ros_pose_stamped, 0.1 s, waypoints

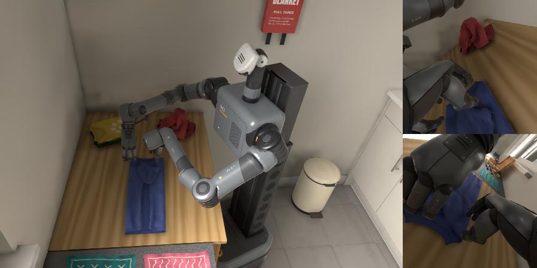R 480 -263 65, 0 1 -100, 36 93 1, 37, tips 17 20 123, 26 73 124, 6 74 124, -15 73 121. L 371 -218 63, -1 1 -100, 36 93 1, 37, tips 17 -20 123, 26 -73 125, 6 -74 125, -15 -74 121. Base. Camera 760 823 1156, -39 -65 -65, -89 46 8
right_pose: {position: {x: 0.4798, y: -0.2627, z: 0.0649}, orientation: {x: -0.184, y: -0.983, z: -0.007, w: 0.001}}
right_gripper: {position: 0.0367}
right_thumb: {thumb_x: 0.0170, thumb_y: 0.0203, thumb_z: 0.1235}
right_index: {index_x: 0.0259, index_y: 0.0733, index_z: 0.1244}
right_middle: {middle_x: 0.0056, middle_y: 0.0737, middle_z: 0.1243}
right_ring: {ring_x: -0.0149, ring_y: 0.0732, ring_z: 0.1205}
left_pose: {position: {x: 0.3713, y: -0.2179, z: 0.0625}, orientation: {x: -0.182, y: -0.983, z: -0.004, w: 0.004}}
left_gripper: {position: 0.0365}
left_thumb: {thumb_x: 0.0168, thumb_y: -0.0204, thumb_z: 0.1234}
left_index: {index_x: 0.0259, index_y: -0.0732, index_z: 0.1247}
left_middle: {middle_x: 0.0056, middle_y: -0.0736, middle_z: 0.1247}
left_ring: {ring_x: -0.0150, ring_y: -0.0738, ring_z: 0.1209}
base: {forward: 0.0000, left: 0.0000, turn_left: 0.000}

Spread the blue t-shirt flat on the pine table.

right_pose: {position: {x: 0.4758, y: -0.2646, z: 0.0536}, orientation: {x: -0.184, y: -0.983, z: -0.001, w: -0.001}}
right_gripper: {position: 0.0364}
right_thumb: {thumb_x: 0.0169, thumb_y: 0.0201, thumb_z: 0.1235}
right_index: {index_x: 0.0255, index_y: 0.0732, index_z: 0.1243}
right_middle: {middle_x: 0.0056, middle_y: 0.0735, middle_z: 0.1242}
right_ring: {ring_x: -0.0150, ring_y: 0.0740, ring_z: 0.1214}
left_pose: {position: {x: 0.3664, y: -0.2220, z: 0.0502}, orientation: {x: -0.182, y: -0.983, z: -0.004, w: 0.004}}
left_thumb: {thumb_x: 0.0168, thumb_y: -0.0205, thumb_z: 0.1234}
left_index: {index_x: 0.0260, index_y: -0.0743, index_z: 0.1244}
left_middle: {middle_x: 0.0056, middle_y: -0.0740, middle_z: 0.1248}
left_ring: {ring_x: -0.0152, ring_y: -0.0738, ring_z: 0.1209}
base: {forward: 0.0005, left: 0.0000, turn_left: 0.000}
